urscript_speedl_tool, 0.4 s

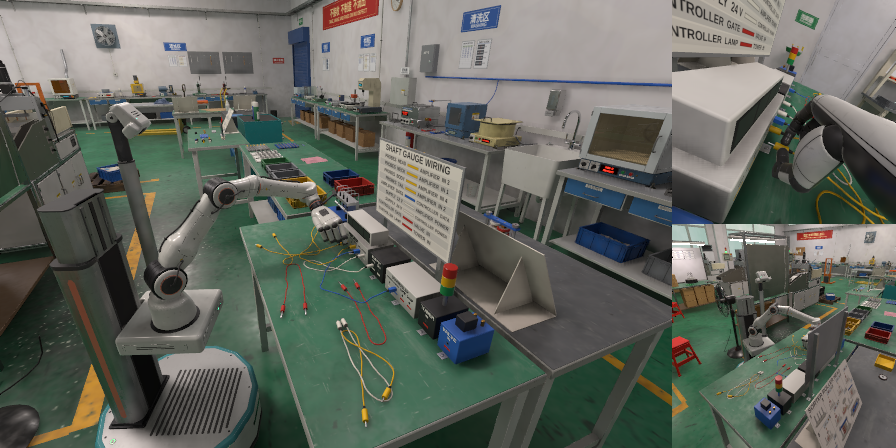R 29 699 1284, 36 92 -16, 34 -29 -89, 0, tips 25 51 154, 26 79 158, 9 64 89, -14 61 79, -31 60 72. Base. Camera 1554, 0 42 91, 100 0 0

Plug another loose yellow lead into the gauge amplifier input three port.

speedl(in_tool([0.023, 0.001, 0.007, 0.00, 0.00, 0.00]), a=5)
rq_move(255)
set_thumb([0.000, 0.000, 0.000])
set_index([0.000, 0.000, 0.000])
set_middle([0.000, 0.000, 0.000])
set_ring([0.000, 0.000, 0.000])
set_little([0.000, 0.000, 0.000])
set_base([0.000, 0.000, 0.000])
